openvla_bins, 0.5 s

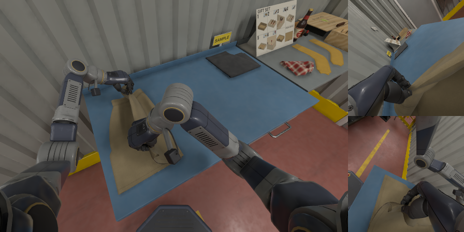R -87 101 497, 8 46 89, -98 18 0, 0, tips 12 38 125, 21 51 125, 8 55 126, -13 48 122, -28 49 109. L -218 -118 726, 16 43 89, -86 50 -9, 0, tips 16 -37 125, 22 -51 126, 5 -51 126, -12 -47 122, -28 -49 109. Base. Head 0 53. Camera 1448, 0 -60 -80

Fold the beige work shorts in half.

104 155 145 135 141 113 0 128 128 128 128 128 128 128 128 128 128 128 128 128 128 128 115 144 138 140 140 121 0 128 128 128 128 128 128 128 128 128 128 128 128 128 128 128 128 128 128 128 128
